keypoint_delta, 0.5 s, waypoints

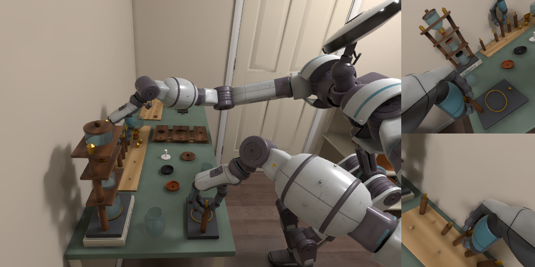R -308 568 931, 0 100 0, -96 0 -27, 14, tips 22 40 153, 34 74 154, 9 75 154. L 63 559 545, 0 100 -1, 100 0 0, 13, tips 22 -41 153, 34 -74 154, 9 -75 155. Base. Camera 679, 4 49 87, 100 -8 0

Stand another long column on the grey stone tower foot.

R511460492487500497513500504t501511497i499494498m500494498 L500499500504500500495500500t500503500i500498500m500498500 B500500500
